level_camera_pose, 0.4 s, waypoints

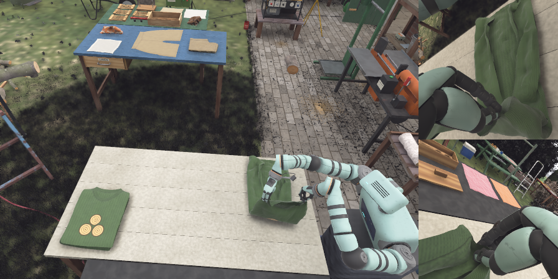R 339 1147 680, -1 97 -23, -70 -17 -70, 0, tips 15 36 103, 18 48 106, 5 45 105. L 533 1147 679, -1 97 -24, 53 -20 -82, 0, tips 12 -41 102, 18 -46 105, 2 -40 102. Base. Camera 1372, 3 73 68, 100 -4 0
R585787420499597477430483430000t500500500i500500500m500500500 L633787420499597476553480418000t500500500i500500500m500500500 B500500500

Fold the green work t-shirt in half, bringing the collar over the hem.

Rt505535477i497473485m499487493 Lt507469478i497526484m502506496 B498386500
